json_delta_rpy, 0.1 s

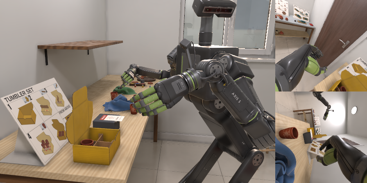R 300 -452 160, 76 27 -59, -2 92 39, 11, tips 15 28 124, 16 65 126, 6 44 75, -10 40 66, -21 39 60. L 513 379 316, 61 -63 -48, -71 -70 1, 40, tips 15 -19 124, 21 -74 126, 4 -74 125, -12 -75 122, -27 -77 109. Base. Camera 773 1028 507, -35 -90 -24, -93 36 1

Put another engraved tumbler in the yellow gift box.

{"right": {"position": {"x": -17.6, "y": -13.3, "z": -5.6}, "rotation": {"roll": -2.2, "pitch": 1.6, "yaw": -2.2}}}
